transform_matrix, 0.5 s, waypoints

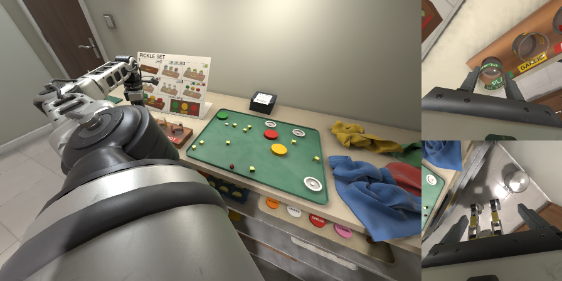R 372 -156 315, 0 0 -100, 0 -100 0, 110. L 76 743 77, 0 0 -100, -17 -98 0, 52. Base. Head 63 42. Camera 79 74 439, 34 66 -67, 89 -46 0
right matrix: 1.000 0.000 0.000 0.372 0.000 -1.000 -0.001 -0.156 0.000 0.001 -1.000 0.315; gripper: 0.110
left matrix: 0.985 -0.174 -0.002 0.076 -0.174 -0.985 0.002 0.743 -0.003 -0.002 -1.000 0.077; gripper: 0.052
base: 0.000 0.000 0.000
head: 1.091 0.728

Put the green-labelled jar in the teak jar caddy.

right matrix: 1.000 0.000 0.000 0.372 0.000 -1.000 -0.001 -0.156 0.000 0.001 -1.000 0.316
left matrix: 0.985 -0.174 -0.003 0.077 -0.174 -0.985 0.002 0.742 -0.003 -0.002 -1.000 0.065; gripper: 0.045
head: 1.089 0.727
